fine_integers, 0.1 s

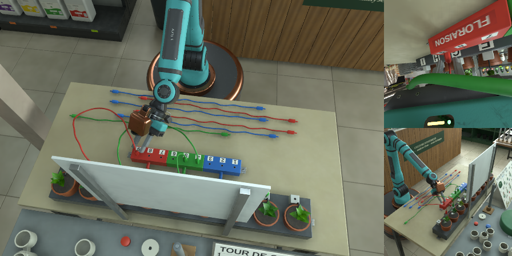R 726 -84 66, 79 -35 -51, 41 91 0, 25. Camera 1138 201 1023, -48 -10 -87, -17 99 -2
72644,-8437,6560,4419,20660,-2507,2454

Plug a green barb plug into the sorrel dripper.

71406,-7993,11328,4454,20830,-2480,2454
